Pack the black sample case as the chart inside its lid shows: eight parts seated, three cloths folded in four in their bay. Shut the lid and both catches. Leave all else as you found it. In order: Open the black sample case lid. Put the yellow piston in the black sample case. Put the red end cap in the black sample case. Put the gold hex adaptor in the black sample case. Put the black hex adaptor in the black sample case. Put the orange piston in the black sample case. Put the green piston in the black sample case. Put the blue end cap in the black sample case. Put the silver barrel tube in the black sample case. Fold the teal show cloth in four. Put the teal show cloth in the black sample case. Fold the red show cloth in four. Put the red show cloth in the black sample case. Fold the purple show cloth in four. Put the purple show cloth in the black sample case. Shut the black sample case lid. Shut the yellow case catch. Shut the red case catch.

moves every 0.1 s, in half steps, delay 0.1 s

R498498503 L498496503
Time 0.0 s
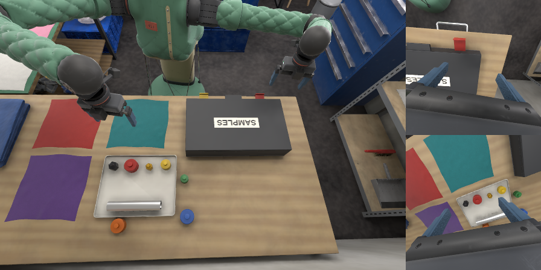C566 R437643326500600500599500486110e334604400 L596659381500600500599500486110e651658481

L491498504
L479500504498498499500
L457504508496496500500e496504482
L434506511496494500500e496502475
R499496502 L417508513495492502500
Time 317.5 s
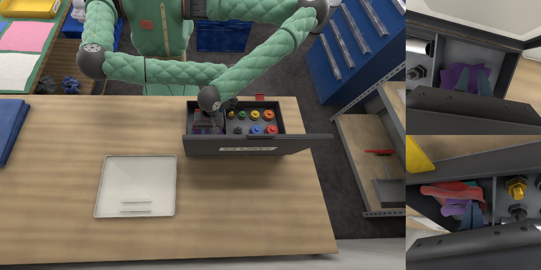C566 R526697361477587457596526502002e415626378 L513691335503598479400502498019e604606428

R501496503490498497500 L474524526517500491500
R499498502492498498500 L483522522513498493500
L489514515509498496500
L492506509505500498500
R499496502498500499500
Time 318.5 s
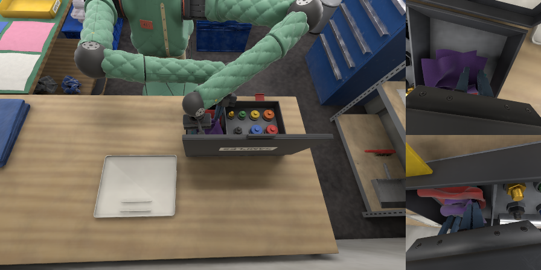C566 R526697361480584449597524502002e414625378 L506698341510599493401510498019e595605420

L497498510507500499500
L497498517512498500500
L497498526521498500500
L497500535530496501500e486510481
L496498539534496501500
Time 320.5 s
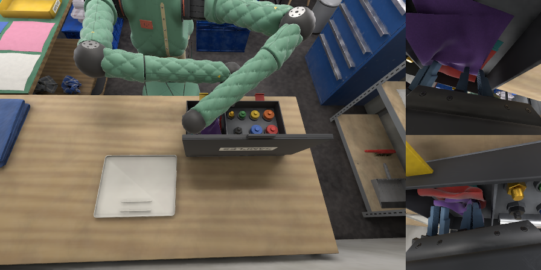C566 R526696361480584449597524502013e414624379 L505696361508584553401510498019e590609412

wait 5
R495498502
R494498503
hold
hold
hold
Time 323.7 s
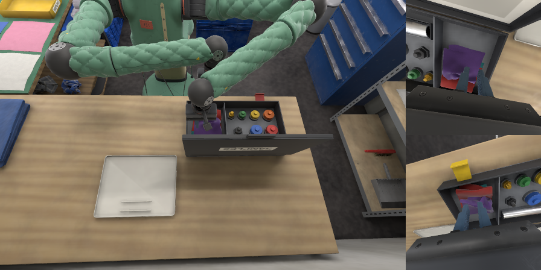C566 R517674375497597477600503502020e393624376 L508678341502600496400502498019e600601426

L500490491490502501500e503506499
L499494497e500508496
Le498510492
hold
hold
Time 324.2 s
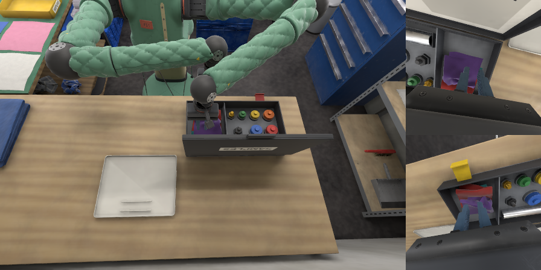C566 R517674375497597477600503502020e393624376 L509677339501599488400501498019e601601428

R496498511497500501494 L504502505
R493500524494500499500 L513510505
R493504542488500498500 L528520507e517518507
R492506555483500497500 L541528509502498501500e522526510
R491508566483500497500 L547534510e527532513
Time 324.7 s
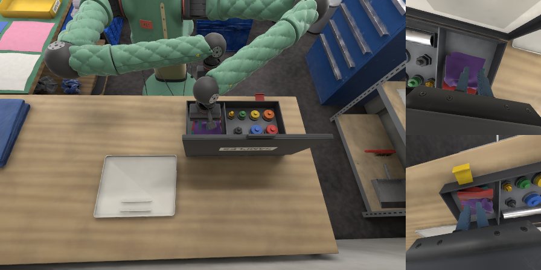C566 R516675379498596473600503502014e393623376 L512680339501599488400501498019e603603430

R490508570481500496500 L549540511502500501500e527536513
R489510569480500498500 L544544511e524534511
R489514569479500497500 L537550512e519534506
R490522559474500497500 L522554510
R492534551471500498500 L511554509501500498500e509542489
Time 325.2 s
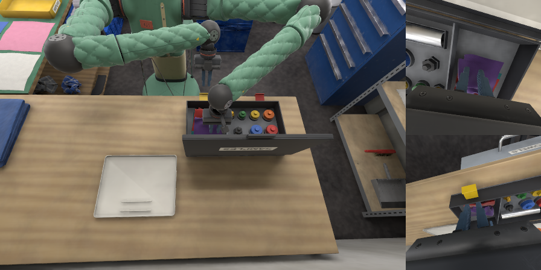C566 R513678396500590456600501502014e396617377 L524691342500599489400500498019e611610435

R494542540470500499500e550486510 L505542507e509546489
R495544529470500499500 L502528505e509540491
R496540523472500500500 L501516503e503528490
R495532518479500500500 L499512502
R495520513487500499500 L497508501
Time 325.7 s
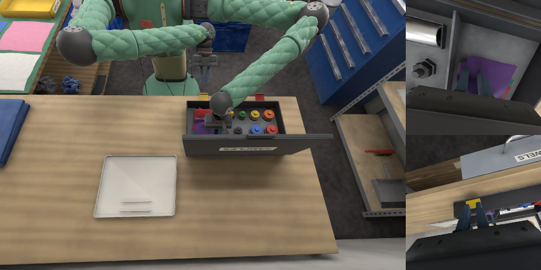C566 R513689406501575434600500502014e408613381 L526702343500599490400500498019e614618434

R498510508491500500500 L497506501
R497504505 L499504502
L499502502
L498500499497500501500
L497498496
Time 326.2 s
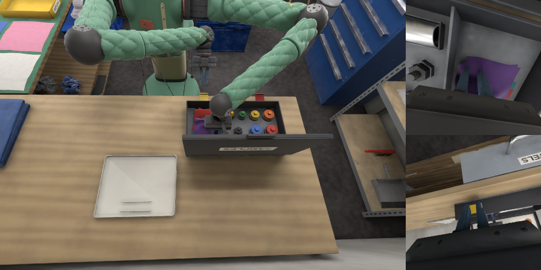C566 R512692407501570429600500502014e412613381 L526704343501599490400500498019e613619434

L499498493496500500500
L498498487491500500500
L499498486491500500500
R499496502 L498498487491500500500
L499498490
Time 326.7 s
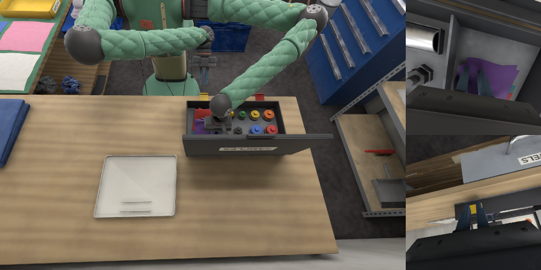C566 R512692407501571429600500502014e412613381 L526704340500599485400500498019e614620434

L498496495496500500500
L498488499
L498478503
L498458503e500486504
L497444505e499480506
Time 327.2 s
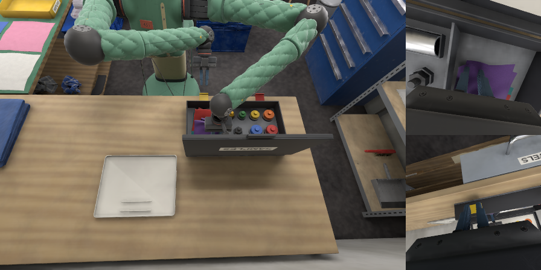C566 R512692407501571429600500502014e412612381 L526703338500598481400500498019e614620434

L496434507503500499500e497478505
L497432510505500498500
L495432509509500500500
L494434510513500501500
L494442510512500500500
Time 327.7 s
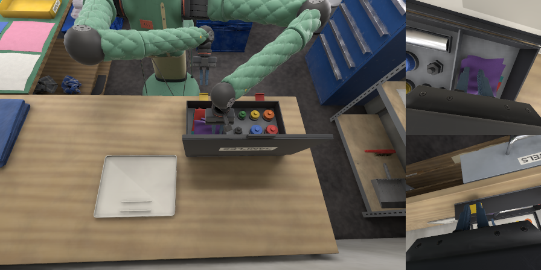C566 R512692407501571429600500502014e412612381 L525687340500599485400500498019e613614436

L495454509510500499500e487482490
L496468507507500499500
L495478504504500500500
hold
hold
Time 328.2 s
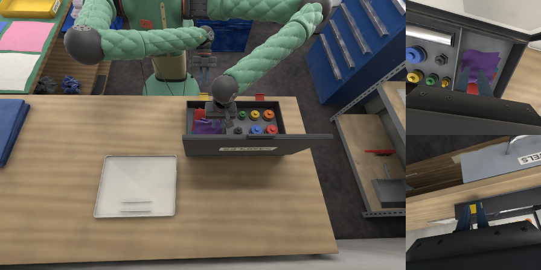C566 R512692407501571429600500502014e412612381 L525677342500600493400500498019e612609436

L499496502
hold
L499494502500500500540
L506486501500500500540
L518476501500500500540
L535456499500500500540
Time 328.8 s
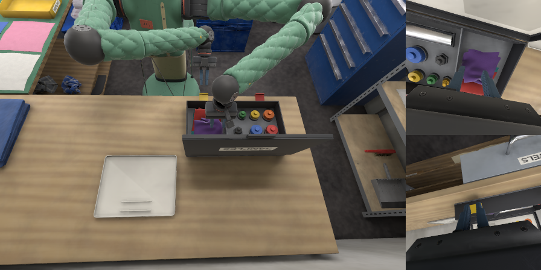C566 R512692407501571429600500502014e412612381 L525676341500600493400500498049e612609436

L550440496498500499537e512496523
L559430497e513494526
L562426496e515496527
L560426495e513500521
L560428495e510498519
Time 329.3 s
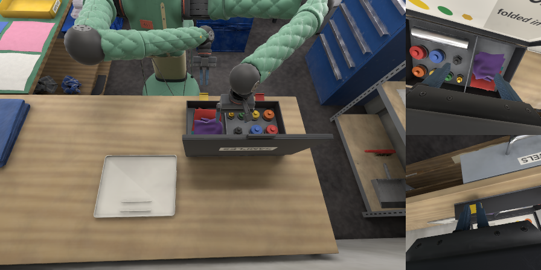C566 R512692407501570429600500502014e412612381 L538662340500600492400500498100e616608444

L552440497498500499500e507498516
L540450497e504498509
L526464499e502500501
L516476500e499500497
hold
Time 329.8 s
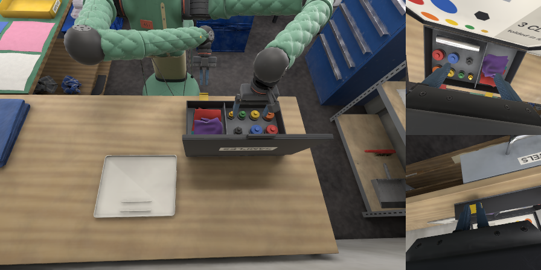C566 R512692407501571429600500502014e412612381 L551648339500600491400500498100e618607449

hold
hold
L497484501
L497466498
L495442493
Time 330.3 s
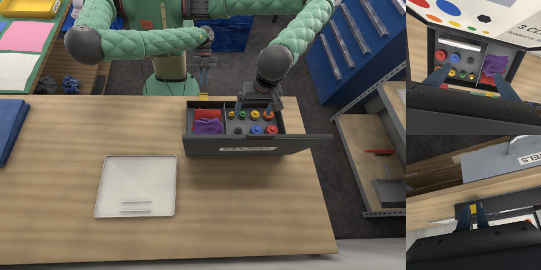C566 R512692407501571429600500502014e412612381 L552645338500600491400500498100e618606450

L492422489498500499500e476470482
L493410484e471464479
L493404484e469464478
L493406480e466466474
L492410473498500499500e462466470
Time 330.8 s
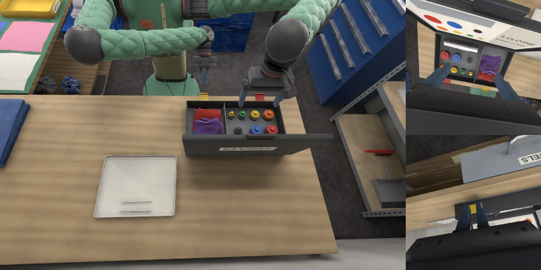C566 R512692407501570429600500502014e412612381 L551625335500600491400500498100e613598447

L491428451e454472456
L494452430497500501500e447480443
L496482417e447490436
L497498416497500498500e448500434
L496506425497500498500e454506440
